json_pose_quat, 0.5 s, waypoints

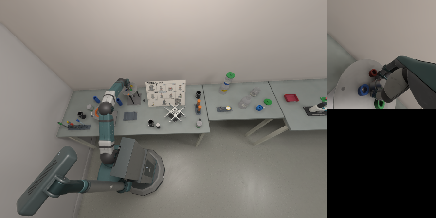R 169 -716 240, -4 -1 -100, 18 -98 0, 23, tips 16 18 125, 25 56 126, 6 56 126. Base. Camera -434 101 1380, 15 -46 -87, -98 -18 -7
{"arm": {"position": [0.169, -0.716, 0.240], "rotation": [0.002, 0.996, 0.093, -0.020], "gripper": 0.023, "thumb": [0.016, 0.018, 0.125], "index": [0.025, 0.056, 0.126], "middle": [0.006, 0.056, 0.126]}, "base": [0.000, 0.000, 0.000]}

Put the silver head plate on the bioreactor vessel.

{"arm": {"position": [0.169, -0.714, 0.403], "rotation": [0.001, 0.995, 0.093, -0.020], "gripper": 0.009, "thumb": [0.017, 0.045, 0.118], "index": [0.022, 0.043, 0.121], "middle": [0.006, 0.044, 0.120]}}
